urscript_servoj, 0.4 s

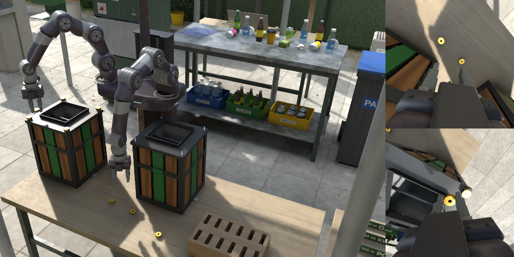R joints 29 16 32 94 0 38 -69, 396 -372 416, 0 0 -100, 64 -77 0, 29. L joints -6 43 52 68 1 17 32, 434 149 191, -1 0 -100, 45 -89 0, 50. Torso joints 774. Base. Camera 1566 1044 1323, -78 -36 -51, -44 90 2
servoj([0.5000, 0.2829, 0.5508, 1.6362, 0.0039, 0.6705, -1.2025]) # right
rq_move(177) # right
servoj([-0.1043, 0.7558, 0.8994, 1.1924, 0.0094, 0.2974, 0.5609]) # left
rq_move(120) # left
set_torso([0.774])
set_base([0.000, 0.000, 0.0000])

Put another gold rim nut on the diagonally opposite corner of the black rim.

servoj([0.4997, 0.2829, 0.5504, 1.6361, 0.0030, 0.6719, -1.2016]) # right
rq_move(255) # right
servoj([-0.0013, 1.1114, 0.8319, 0.9452, -0.0093, 0.2457, 0.7544]) # left
set_base([0.000, 0.000, -0.0001])
